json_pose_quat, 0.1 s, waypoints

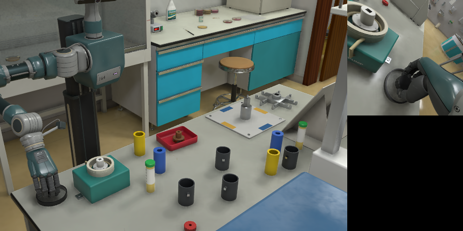R 418 -506 882, 1 0 -100, 97 -24 1, 33, tips 16 21 124, 21 70 125, 4 69 126, -13 65 122, -28 68 109. Base. Camera 1349 -1008 1656, -58 68 -45, 76 65 1
{"arm": {"position": [0.418, -0.506, 0.882], "rotation": [0.003, 0.786, 0.618, 0.003], "gripper": 0.033, "thumb": [0.016, 0.021, 0.124], "index": [0.021, 0.070, 0.125], "middle": [0.004, 0.069, 0.126], "ring": [-0.013, 0.065, 0.122], "little": [-0.028, 0.068, 0.109]}, "base": [0.000, 0.000, 0.000]}

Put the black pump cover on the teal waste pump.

{"arm": {"position": [0.418, -0.506, 0.883], "rotation": [0.005, 0.783, 0.622, 0.003], "gripper": 0.017, "thumb": [0.018, 0.055, 0.113], "index": [0.021, 0.051, 0.119], "middle": [0.004, 0.058, 0.121], "ring": [-0.013, 0.063, 0.122], "little": [-0.028, 0.065, 0.109]}, "base": [0.000, 0.000, 0.001]}
